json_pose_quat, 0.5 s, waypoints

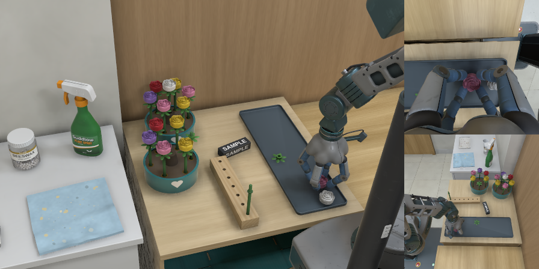R 361 3 35, 0 0 -100, -68 73 0, 34, tips 0 -26 156, 27 0 156, 0 27 157, -27 0 156. Base. Camera -561 643 1059, 74 -24 -63, -29 -96 2
{"arm": {"position": [0.361, 0.003, 0.035], "rotation": [0.000, -0.366, 0.931, 0.002], "gripper": 0.034, "thumb": [0.000, -0.026, 0.156], "index": [0.027, 0.000, 0.156], "middle": [0.000, 0.027, 0.157], "ring": [-0.027, 0.000, 0.156]}, "base": [0.000, 0.000, 0.000]}

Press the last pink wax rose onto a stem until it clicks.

{"arm": {"position": [0.382, 0.038, 0.085], "rotation": [0.001, -0.370, 0.929, 0.001], "gripper": 0.020, "thumb": [0.000, -0.019, 0.153], "index": [0.014, 0.000, 0.151], "middle": [0.000, 0.014, 0.151], "ring": [-0.014, 0.000, 0.151]}}
